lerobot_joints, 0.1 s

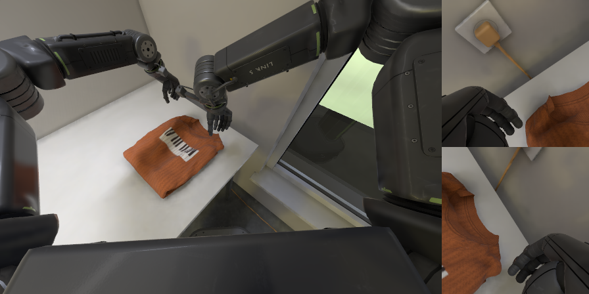R joints 122 11 -122 106 -79 66 -68, 448 4 945, -33 16 -93, 83 -42 -37, 30, tips 13 19 104, 17 61 105, 3 61 105, -11 61 102, -23 63 92. L joints 106 30 -117 71 109 -59 1, 620 167 944, -26 17 -95, -79 53 31, 31, tips 13 -18 104, 18 -61 105, 3 -62 105, -10 -62 102, -23 -64 92. Torso joints 668. Base. Head -3 56. Camera 125 -3 1325, 55 -3 -83, -5 -100 0
{"right_j1.pos": 122.0, "right_j2.pos": 11.2, "right_j3.pos": -121.9, "right_j4.pos": 105.7, "right_j5.pos": -79.0, "right_j6.pos": 66.1, "right_j7.pos": -67.6, "right_grip.pos": 37, "right_thumb_x.pos": 13.0, "right_thumb_y.pos": 18.6, "right_thumb_z.pos": 104.3, "right_index_x.pos": 17.4, "right_index_y.pos": 60.8, "right_index_z.pos": 105.4, "right_middle_x.pos": 3.2, "right_middle_y.pos": 60.9, "right_middle_z.pos": 105.2, "right_ring_x.pos": -10.7, "right_ring_y.pos": 61.5, "right_ring_z.pos": 102.1, "right_little_x.pos": -23.3, "right_little_y.pos": 63.4, "right_little_z.pos": 91.8, "left_j1.pos": 106.3, "left_j2.pos": 30.0, "left_j3.pos": -116.5, "left_j4.pos": 70.6, "left_j5.pos": 109.3, "left_j6.pos": -59.0, "left_j7.pos": 1.2, "left_grip.pos": 39, "left_thumb_x.pos": 12.7, "left_thumb_y.pos": -18.0, "left_thumb_z.pos": 104.4, "left_index_x.pos": 17.6, "left_index_y.pos": -61.5, "left_index_z.pos": 105.3, "left_middle_x.pos": 3.1, "left_middle_y.pos": -61.9, "left_middle_z.pos": 105.0, "left_ring_x.pos": -10.2, "left_ring_y.pos": -62.0, "left_ring_z.pos": 102.3, "left_little_x.pos": -23.1, "left_little_y.pos": -63.9, "left_little_z.pos": 91.9, "t1.pos": 667.8, "forward.pos": 0.0, "left.pos": 0.0, "turn_left.pos": 0.0, "pan.pos": -3.0, "tilt.pos": 56.1}

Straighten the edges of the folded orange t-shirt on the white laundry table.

{"right_j1.pos": 119.1, "right_j2.pos": 9.4, "right_j3.pos": -123.8, "right_j4.pos": 104.5, "right_j5.pos": -87.0, "right_j6.pos": 66.2, "right_j7.pos": -63.2, "right_grip.pos": 35, "right_thumb_x.pos": 13.0, "right_thumb_y.pos": 17.6, "right_thumb_z.pos": 104.3, "right_index_x.pos": 17.4, "right_index_y.pos": 61.8, "right_index_z.pos": 105.4, "right_middle_x.pos": 3.2, "right_middle_y.pos": 61.9, "right_middle_z.pos": 105.2, "right_ring_x.pos": -10.7, "right_ring_y.pos": 61.3, "right_ring_z.pos": 102.1, "right_little_x.pos": -22.9, "right_little_y.pos": 62.9, "right_little_z.pos": 92.0, "left_j1.pos": 104.0, "left_j2.pos": 30.1, "left_j3.pos": -117.9, "left_j4.pos": 70.7, "left_j5.pos": 107.7, "left_j6.pos": -50.7, "left_j7.pos": 2.5, "left_grip.pos": 32, "left_thumb_x.pos": 12.7, "left_thumb_y.pos": -17.0, "left_thumb_z.pos": 104.4, "left_index_x.pos": 17.6, "left_index_y.pos": -60.5, "left_index_z.pos": 105.3, "left_middle_x.pos": 3.1, "left_middle_y.pos": -60.9, "left_middle_z.pos": 105.0, "left_ring_x.pos": -10.3, "left_ring_y.pos": -61.8, "left_ring_z.pos": 102.3, "left_little_x.pos": -23.1, "left_little_y.pos": -63.2, "left_little_z.pos": 91.9, "t1.pos": 667.7, "forward.pos": -0.1, "left.pos": 0.2, "turn_left.pos": 0.0, "pan.pos": -3.0, "tilt.pos": 56.1}
